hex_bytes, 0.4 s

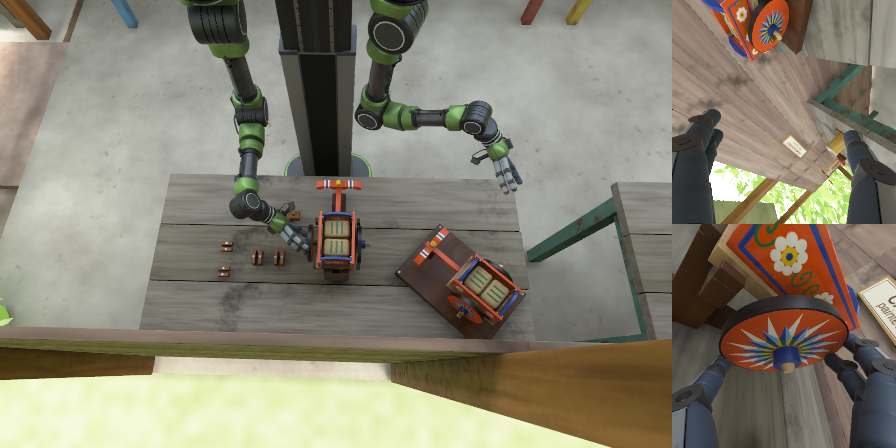R -116 1207 384, 78 30 -55, -7 -83 -55, 109, tips 0 -65 146, 12 69 146, -12 53 149. L 522 1062 522, 42 31 -85, 55 66 51, 126, tips 0 75 146, 12 -74 146, -12 -74 146. Base. Camera 1302, -2 94 35, 100 2 0

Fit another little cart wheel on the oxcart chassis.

84D7FB86680080080042A800800800800800800800800800800800800800800800000800800800800800800800800800800800800
